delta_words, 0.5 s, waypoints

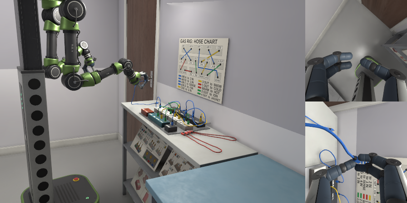R -33 266 1653, 66 25 71, 16 -97 20, 0, tips 0 -10 129, 12 12 132, -12 3 129. L -513 276 1958, -9 94 33, 87 24 -43, 16, tips 0 17 130, 12 -16 131, -12 -16 130. Base. Camera 1334, 1 24 97, 100 -3 0

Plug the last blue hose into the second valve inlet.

R right 15 up 15 near 40 tipaway 21 cw 24 tipleft 16 close 1t500503499i500491495m500500500 L right 0 tipaway 0 open 1t500500500i500501500m500501500 B500500500
